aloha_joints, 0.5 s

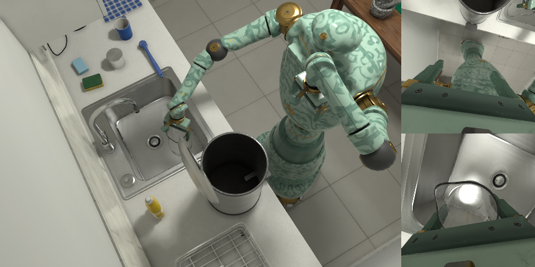R joints 75 20 -101 45 -105 62 -28, 611 -211 20, 19 12 -98, 58 -81 1, 99. L joints 140 36 -79 110 -92 139 -147, 250 139 544, 0 0 -100, 0 -100 0, 110. Torso joints 468. Camera 776 520 1678, -14 -37 -92, -87 48 -6
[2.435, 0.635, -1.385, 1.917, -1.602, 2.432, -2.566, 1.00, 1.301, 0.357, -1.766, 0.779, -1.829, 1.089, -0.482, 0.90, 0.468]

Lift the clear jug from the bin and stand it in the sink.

[2.435, 0.637, -1.382, 1.921, -1.600, 2.431, -2.563, 1.00, 1.283, 0.353, -1.761, 0.767, -1.831, 1.064, -0.479, 0.80, 0.468]
